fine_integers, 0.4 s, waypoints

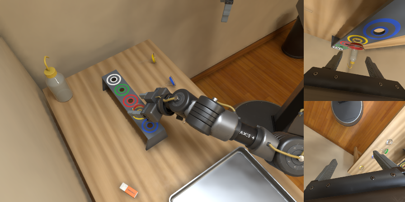R 457 18 293, 0 0 -100, 0 100 0, 110. L 730 365 134, 78 -28 -56, 34 94 0, 70. Camera 588 790 802, 12 -55 -83, -99 -14 -4
45676,1782,29317,6,-31410,14,11000,73013,36536,13390,3793,21424,-1976,7000

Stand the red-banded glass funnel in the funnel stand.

45656,1759,29333,2,-31412,6,11000,72941,36502,10443,3778,21394,-1987,7000
